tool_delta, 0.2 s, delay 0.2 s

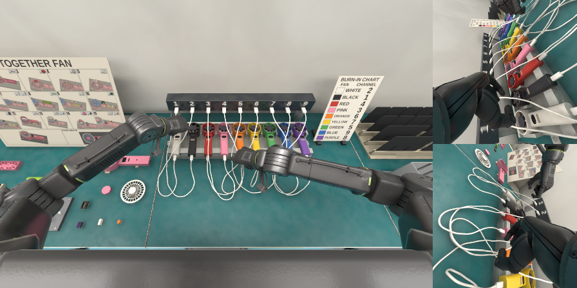R 98 583 298, 14 96 24, -87 0 49, 10, tips 14 24 90, 14 55 92, 5 37 63, -8 34 55, -18 33 50. L -141 537 421, -15 87 48, -93 4 -36, 13, tips 14 -22 91, 15 -57 92, 5 -36 62, -8 -34 55, -18 -33 50. Base. Head 0 56. Camera 695, 0 83 56, 100 0 0

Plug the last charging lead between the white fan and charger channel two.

R451397505508501528501t500499500i500500500m500500500r500500500l500500500 L537535484489509477501t500501500i500500500m500500500r500500500l500500500 B500500500
